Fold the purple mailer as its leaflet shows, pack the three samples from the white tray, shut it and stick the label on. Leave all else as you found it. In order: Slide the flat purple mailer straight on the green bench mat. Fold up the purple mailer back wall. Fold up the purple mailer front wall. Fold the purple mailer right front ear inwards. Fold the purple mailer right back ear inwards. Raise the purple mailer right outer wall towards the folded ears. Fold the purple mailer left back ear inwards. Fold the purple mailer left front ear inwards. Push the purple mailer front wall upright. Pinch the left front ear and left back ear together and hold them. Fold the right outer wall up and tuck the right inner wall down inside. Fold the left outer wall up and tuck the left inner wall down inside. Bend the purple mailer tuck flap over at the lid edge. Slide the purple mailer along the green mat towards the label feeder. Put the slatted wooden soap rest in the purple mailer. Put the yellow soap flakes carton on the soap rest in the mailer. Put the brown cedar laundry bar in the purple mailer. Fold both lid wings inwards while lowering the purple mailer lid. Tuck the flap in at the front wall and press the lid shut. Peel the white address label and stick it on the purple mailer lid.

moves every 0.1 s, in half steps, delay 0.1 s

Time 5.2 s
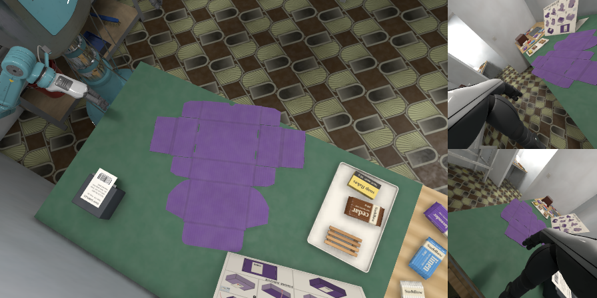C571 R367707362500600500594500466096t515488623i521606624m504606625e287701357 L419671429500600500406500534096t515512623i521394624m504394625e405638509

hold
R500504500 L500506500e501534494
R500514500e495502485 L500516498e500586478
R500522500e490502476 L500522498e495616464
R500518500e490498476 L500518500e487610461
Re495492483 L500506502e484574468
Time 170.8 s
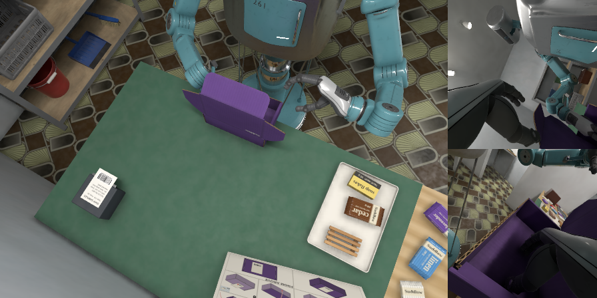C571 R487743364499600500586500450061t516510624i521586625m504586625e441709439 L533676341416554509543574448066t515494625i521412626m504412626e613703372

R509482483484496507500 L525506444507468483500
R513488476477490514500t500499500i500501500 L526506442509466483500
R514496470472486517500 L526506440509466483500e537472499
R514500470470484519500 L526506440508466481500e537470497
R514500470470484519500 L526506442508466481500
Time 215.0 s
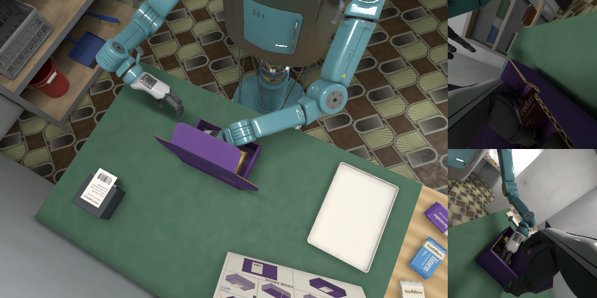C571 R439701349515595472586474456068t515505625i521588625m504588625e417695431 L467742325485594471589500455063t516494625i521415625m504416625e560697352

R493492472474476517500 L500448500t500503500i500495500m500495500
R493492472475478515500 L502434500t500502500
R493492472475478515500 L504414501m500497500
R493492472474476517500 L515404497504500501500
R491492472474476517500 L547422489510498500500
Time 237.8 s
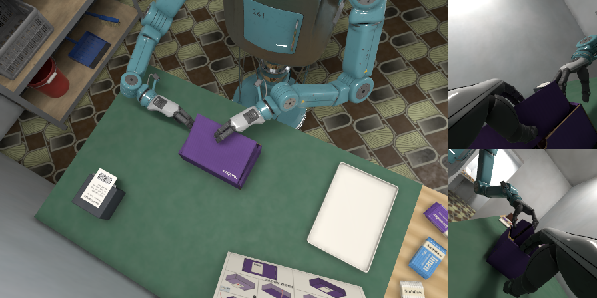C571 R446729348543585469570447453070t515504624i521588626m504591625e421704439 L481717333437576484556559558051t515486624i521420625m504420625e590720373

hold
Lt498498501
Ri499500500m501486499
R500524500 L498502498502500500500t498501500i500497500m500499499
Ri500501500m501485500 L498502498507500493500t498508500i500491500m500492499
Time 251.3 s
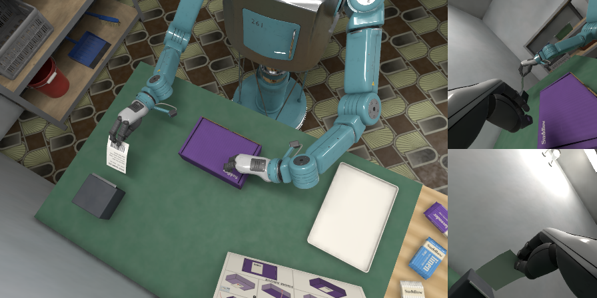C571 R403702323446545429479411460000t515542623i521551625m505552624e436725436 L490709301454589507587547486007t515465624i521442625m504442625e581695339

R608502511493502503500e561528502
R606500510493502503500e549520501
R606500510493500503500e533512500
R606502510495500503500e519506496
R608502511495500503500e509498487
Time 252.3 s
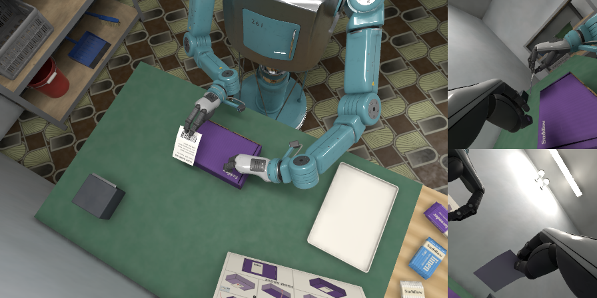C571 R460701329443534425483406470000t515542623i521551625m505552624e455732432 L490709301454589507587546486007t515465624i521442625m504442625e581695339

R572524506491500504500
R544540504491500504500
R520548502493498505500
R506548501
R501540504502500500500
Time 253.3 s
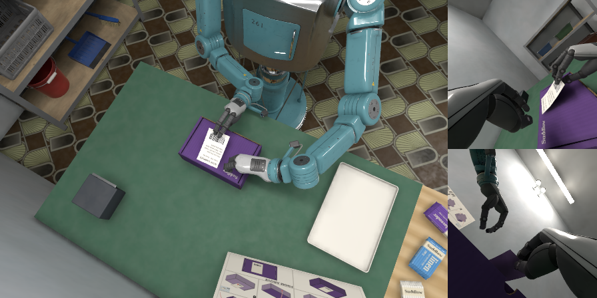C571 R477717332442529424486404475000t515542623i521550625m505552624e465734434 L490709301454589507587547486007t515465624i521442625m504442625e581695339

R500500500
hold
R500500500500502500500
R500494502500506500500
R501492504500508500500
R501500504500508500500
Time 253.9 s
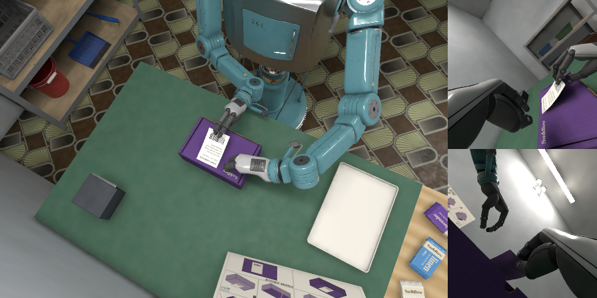C571 R477717333440529425485404475000t515542623i521550625m505552624e466734434 L490709301454589507587547486007t515465624i521442625m504442625e581695339

R501506504
hold
hold
L498500502
L482504511
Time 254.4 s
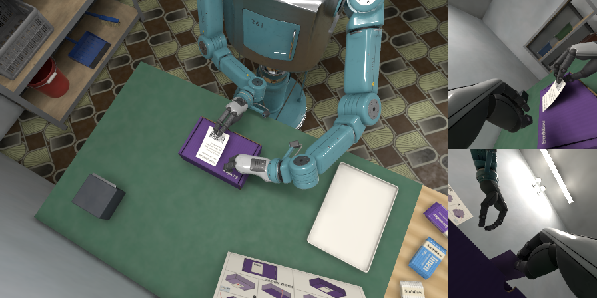C571 R477717334438529427484404475000t515542623i521550625m505552624e468734434 L490709301454589507587547486007t515465624i521442625m504442625e581695339

L463508523
L440512537
L421516548
L415518551
Rt506527486i497476486m500490494 L421518548
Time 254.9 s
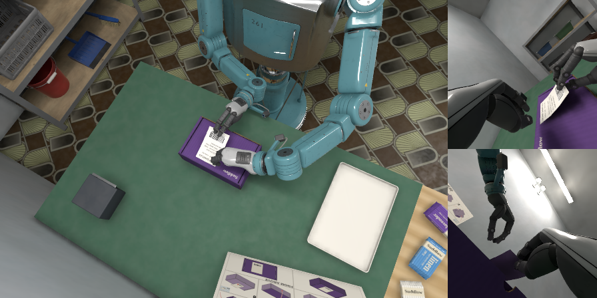C571 R477717333438529427484404475000t515542623i521550625m505552624e468734434 L478711308454589507588546486007t515465624i521442625m504442625e575697341

L447526532
L472538519
L488540508e494512509
L496536501e499510506
L500528498e499508506
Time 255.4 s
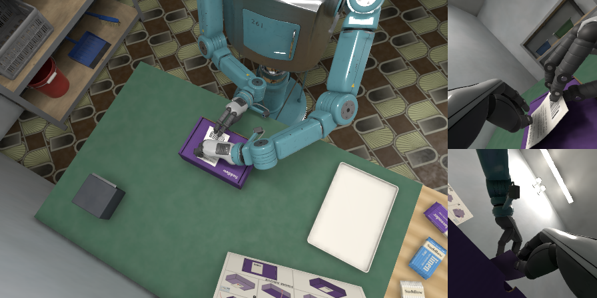C571 R477717333438529427484404475000t516542623i521550625m505552624e468734434 L466719316454589507587546486007t515465624i521442625m504442625e567700344

L502524500e499510506
Le499506504
L500512500t499503501
R500500500 Lt499506502
Lt499507502
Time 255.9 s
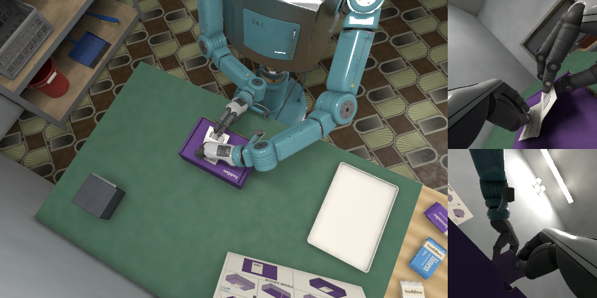C571 R477717333438529427484404475000t516542623i521550625m505552624e468734434 L466723316454588507587547486003t516460623i521442625m504442625e567701345

Rt504521491i498481490m500493496 Lt498508502
Rt501507498i499493498m500497499 Lt498509502
Rt500499500i500501500m500501500 Lt498510502
Rt500499500i501501500 Lt498510503
Rt500498499i500502499m500502499 Lt498511503
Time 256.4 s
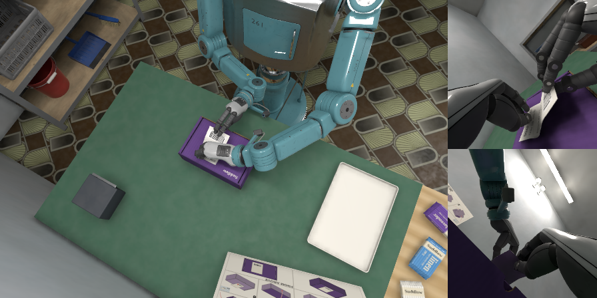C571 R477717334438529427484404475000t516541623i521551626m505553625e468734434 L466722316454588507587547486003t516461623i521442625m504442625e567701345

Rt500498500i500502500m500503500 Lt498511503
Rt500494500i500507500m500506500 Lt498512503
Rt500491501i500509500m499507501 Lt498513503
Rt500490501
Rt500492501m499503501 Lt498514502
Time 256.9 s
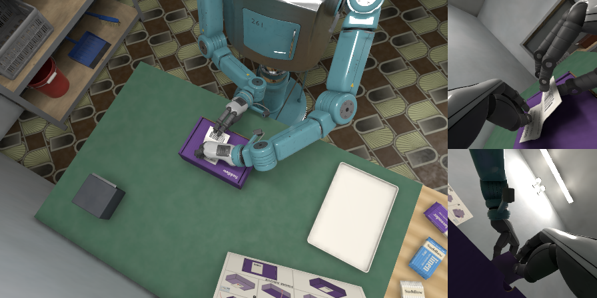C571 R477717334438529427484404475009t516535623i521558625m505559624e468734434 L466722316454588507587547486004t515462624i521442625m504442625e567701345

Rt499494501
Lt498514502
R500500500 Lt498515503
R506500511t499500500
R513502525t499501500 Lt498515503
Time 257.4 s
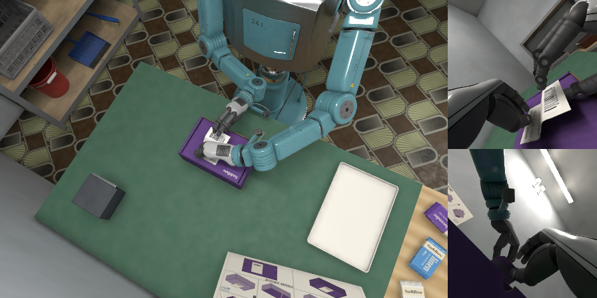C571 R477717334438529427484404475021t516526625i521562625m504562625e468734434 L466722316453588507587547486005t515463623i521442625m504442625e567701345

R516502532t499502500 Lt498516503
R518500534t500505500
R507500536500498500500e487506524 Lt497516503
R491500537500494498500 L502512498
R461502543499486496500 L502502498t497517503
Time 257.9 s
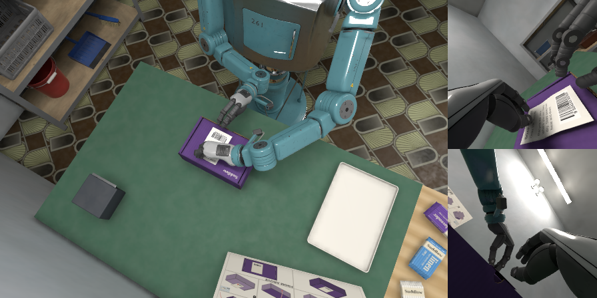C571 R481717342438529427484404475017t515530625i521562625m504562625e468736440 L466722316453588507587547486006t515463624i521442625m504442625e567701345

R435502551497478495500 L504490499
R422500554497476495500 L507480507t498515502
R423500552499476494500 L511474516t499509501
R439500543499482496500 L519472530t501497499
R457500530498486498500 L523480541t502488498
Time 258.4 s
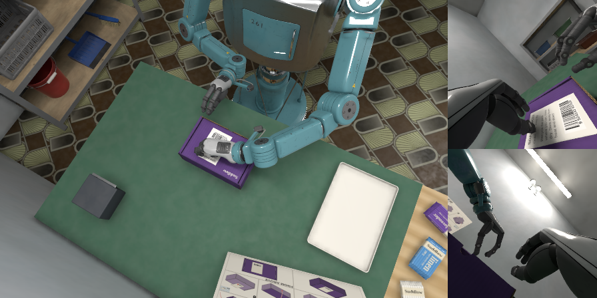C571 R466717355454531417485405473016t515531625i521562625m504562625e444733458 L467718318454589507588546486021t513479627i521442625m504442625e569701344

R479500514 L520504534t502487498
L510526520
L504534509
L502530502
R498500500 L500524500
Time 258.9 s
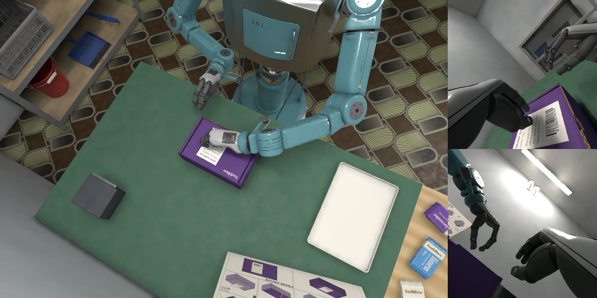C571 R461717359460531414485405473016t515531625i521562625m504562625e437729464 L471720325454589507587547486008t515466625i521442625m504442625e576705346

L500518500
L500502500
L500484500
L500468502t500504501
L505462507t500501500e509484487
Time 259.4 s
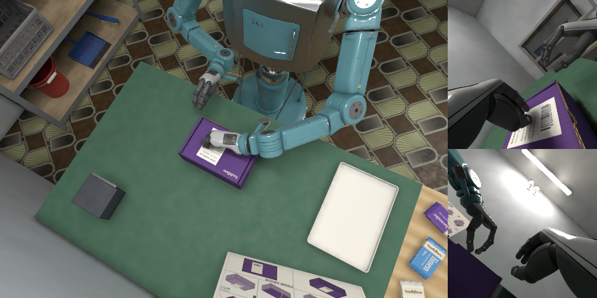C571 R460717359460531414485405473016t515531625i521562625m504562625e436729464 L471721325454589507587546486006t515464624i521442625m504442625e576705346

L513472525e524492492
L523486541
L523506539
L515522529
L507532516
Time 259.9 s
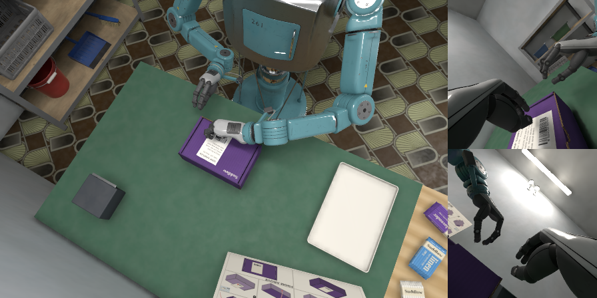C571 R460717359460531414485405473016t515531625i521562625m504562625e436729464 L475716332454589507587547486007t515465624i521442625m504442625e582705345

L503534505
L500530500
L500520500
L500498500
L500476498
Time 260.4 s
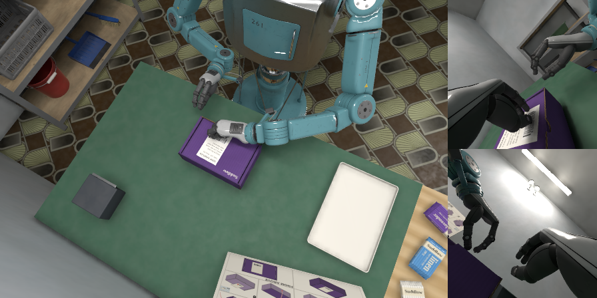C571 R460717359460531414485405473016t515531625i521562625m504562625e436729464 L476723333454588507587547486005t515463624i521442625m504442625e584708348

L510460492
L526456483
R502500500 L552464463500498500500
L575472447500496498500
L587478439500496498500
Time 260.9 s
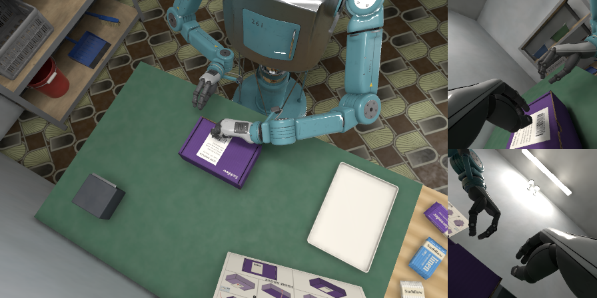C571 R460717359460531414485405473016t515531625i521562625m504562625e437729464 L481714329454589507588546487007t515464624i521442625m504442625e587705345

L589480440500496498500
L589480438500494498500
L589478438500494498500
L587480439500496498500
L582480443498496498500
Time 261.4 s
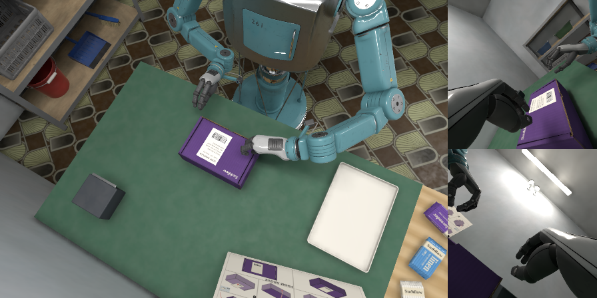C571 R460717359460531414485405473016t515531625i521562625m504562625e437729464 L505708313455589505589545491007t515464624i521442625m504442625e602699345

L568484452498496498500e531474498
L549488467
L526494483500498498500
hold
hold
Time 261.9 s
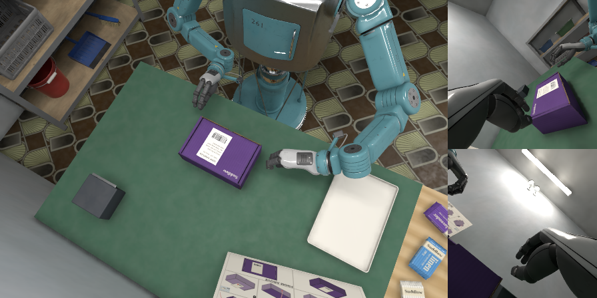C571 R461717359460531414485405473016t515531625i521562625m504562625e437729464 L521705302456590503590544493007t515464624i521442625m504442625e609695345

L500500500
R498498502t500498499i500503500m500503500 L502498500t500503500i500497500m500497500
R483490505502500498500t500492499i500509500m500509500e479488504 L512498500500496500500t500509500i500491500m500491500
R463478511505500497500t500487500i500514500m500514500 L526496501500492500500t500514500i500486500m500486500
R442464517505500497500t500488500m500512500 L543492500500488500500t500516500i500484500m500484500
